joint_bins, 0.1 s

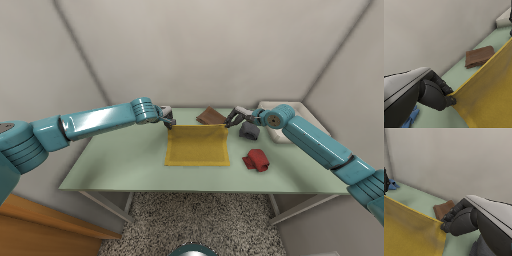R joints 43 46 -39 97 56 -47 41, 583 -208 921, 9 53 -85, 99 -1 10, 0, tips 16 43 124, 22 52 126, 6 41 122. L joints 83 25 -91 87 41 -55 68, 606 53 916, 8 -12 -99, -98 19 -10, 0, tips 15 -37 125, 21 -49 125, 6 -49 125. Torso joints 309. Base. Head -5 46. Camera 148 -7 1366, 69 -6 -72, -9 -100 0

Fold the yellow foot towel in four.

124 129 129 132 123 132 131 0 128 128 128 128 128 128 128 128 128 126 131 129 133 121 129 133 0 128 128 128 128 128 128 128 128 128 128 128 128 128 128 128
